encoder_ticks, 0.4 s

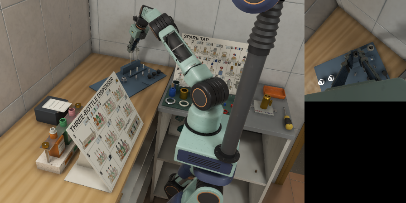R joints 35 62 -38 49 51 57 140, 572 -566 1007, 38 -21 -90, -49 -87 0, 17. Torso joints 392. Base. Camera -11 902 1722, 23 -79 -57, -95 -32 7
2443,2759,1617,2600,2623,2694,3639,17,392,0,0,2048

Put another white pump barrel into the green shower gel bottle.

2449,2740,1606,2562,2606,2743,3668,0,392,0,0,2048
